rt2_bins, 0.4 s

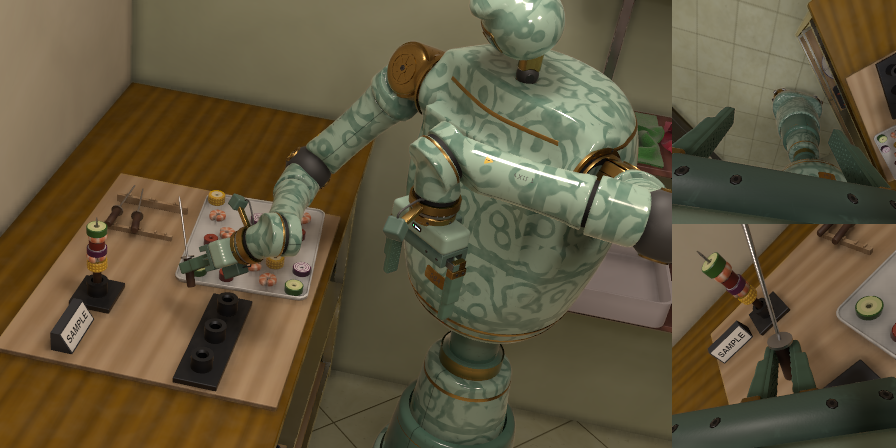R 463 -318 125, 45 -66 -60, -89 -32 -32, 15. L 410 211 414, 0 0 -100, 0 -100 0, 110. Base. Camera 1271 1033 1254, -54 -64 -54, -80 58 12

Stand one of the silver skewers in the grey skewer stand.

0 147 183 130 77 133 157 255 128 128 128 128 128 128 0 128 128 128
